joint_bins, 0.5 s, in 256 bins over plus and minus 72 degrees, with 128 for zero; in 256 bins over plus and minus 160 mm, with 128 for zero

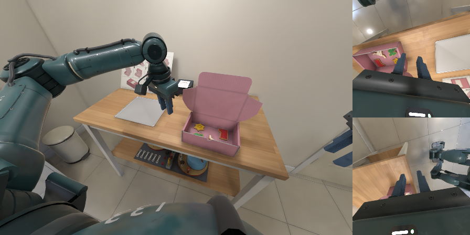R joints 87 68 -65 113 102 -106 -41, 392 -300 188, 1 10 -99, -100 2 -1, 30. L joints 101 48 -85 109 97 -94 34, 447 179 180, 12 -6 -99, 47 89 0, 30. Torso joints 308. Base. Head 19 40. Camera 110 27 446, 73 24 -64, 32 -95 0

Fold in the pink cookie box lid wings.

136 103 121 105 123 128 131 70 129 121 129 104 132 125 75 69 126 128 128 128 128 128
